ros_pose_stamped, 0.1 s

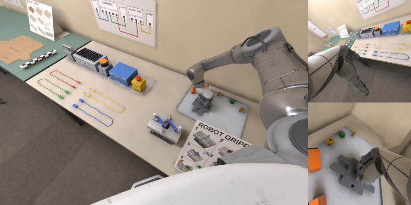R 509 -481 35, 0 0 -100, -84 -54 0, 13, tips 16 36 134, 26 64 135, 6 66 135, -11 44 64. L 473 398 372, 0 0 -100, -100 0 0, 104, tips 9 10 133, 25 -112 135, 6 -113 135, -11 -113 131. Base. Camera 125 -22 731, 56 -18 -81, -30 -95 0
right_pose: {position: {x: 0.5093, y: -0.4808, z: 0.0347}, orientation: {x: 0.878, y: -0.479, z: 0.000, w: 0.001}}
right_gripper: {position: 0.0128}
right_thumb: {thumb_x: 0.0163, thumb_y: 0.0364, thumb_z: 0.1336}
right_index: {index_x: 0.0256, index_y: 0.0644, index_z: 0.1349}
right_middle: {middle_x: 0.0062, middle_y: 0.0664, middle_z: 0.1350}
right_ring: {ring_x: -0.0110, ring_y: 0.0442, ring_z: 0.0641}
left_pose: {position: {x: 0.4732, y: 0.3980, z: 0.3724}, orientation: {x: 0.707, y: -0.707, z: -0.001, w: 0.001}}
left_gripper: {position: 0.1037}
left_thumb: {thumb_x: 0.0088, thumb_y: 0.0099, thumb_z: 0.1331}
left_index: {index_x: 0.0249, index_y: -0.1124, index_z: 0.1349}
left_middle: {middle_x: 0.0065, middle_y: -0.1126, middle_z: 0.1353}
left_ring: {ring_x: -0.0113, ring_y: -0.1132, ring_z: 0.1313}
base: {forward: 0.0000, left: 0.0000, turn_left: 0.000}

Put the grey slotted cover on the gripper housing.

right_pose: {position: {x: 0.5112, y: -0.4531, z: 0.0633}, orientation: {x: 0.857, y: -0.516, z: -0.001, w: -0.001}}
right_gripper: {position: 0.0004}
right_thumb: {thumb_x: 0.0172, thumb_y: 0.0558, thumb_z: 0.1266}
right_index: {index_x: 0.0237, index_y: 0.0545, index_z: 0.1313}
right_middle: {middle_x: 0.0060, middle_y: 0.0554, middle_z: 0.1309}
right_ring: {ring_x: -0.0110, ring_y: 0.0451, ring_z: 0.0611}
left_pose: {position: {x: 0.4729, y: 0.3983, z: 0.3725}, orientation: {x: 0.707, y: -0.707, z: -0.001, w: 0.001}}
